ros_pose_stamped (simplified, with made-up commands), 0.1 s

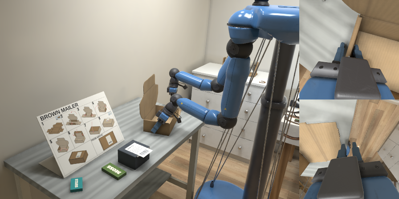R 525 -266 834, -1 0 -100, 18 -98 0, 22. L 490 177 828, 46 30 -83, 23 -95 -21, 30. Base. Camera -23 1484 1590, 36 -85 -38, -92 -40 3
right_pose: {position: {x: 0.5250, y: -0.2655, z: 0.8343}, orientation: {x: 0.996, y: 0.092, z: -0.005, w: 0.001}}
right_gripper: {position: 0.0218}
left_pose: {position: {x: 0.4900, y: 0.1766, z: 0.8278}, orientation: {x: -0.954, y: -0.082, z: -0.255, w: 0.134}}
left_gripper: {position: 0.0298}
base: {forward: 0.0000, left: 0.0000, turn_left: 0.000}

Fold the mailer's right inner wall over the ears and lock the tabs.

right_pose: {position: {x: 0.5241, y: -0.2653, z: 0.8260}, orientation: {x: 0.996, y: 0.092, z: -0.006, w: 0.001}}
left_pose: {position: {x: 0.4910, y: 0.1770, z: 0.8192}, orientation: {x: -0.950, y: -0.082, z: -0.267, w: 0.138}}
left_gripper: {position: 0.0257}
base: {forward: 0.0000, left: -0.0001, turn_left: 0.000}
